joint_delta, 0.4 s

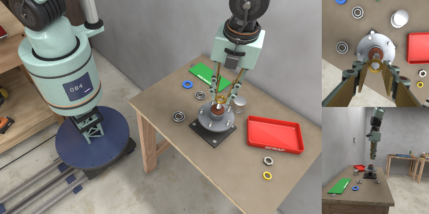R joints -25 33 109 0 38 -93, 680 302 214, 0 0 -100, 89 46 0, 34. Torso joints 143. Base. Camera 947 -194 805, -48 40 -78, 65 76 0

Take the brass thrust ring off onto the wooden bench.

R555534500500467445466 B500500500
